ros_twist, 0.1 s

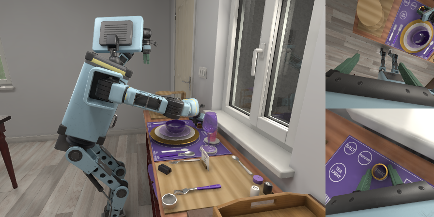R 681 -43 25, 45 36 -82, 62 -79 0, 45. L 355 246 470, 0 0 -100, 0 -100 0, 110. Base. Camera 79 -1151 524, 27 92 -29, 96 -28 -1

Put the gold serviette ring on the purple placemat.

right_twist: {linear: {x: 0.000, y: 0.000, z: 0.000}, angular: {x: 0.00, y: 0.00, z: 0.00}}
right_gripper: {position: 0.057}
left_twist: {linear: {x: 0.000, y: 0.000, z: 0.000}, angular: {x: 0.00, y: 0.00, z: 0.00}}
left_gripper: {position: 0.110}
cmd_vel: {linear: {x: 0.000, y: 0.000}, angular: {z: 0.00}}
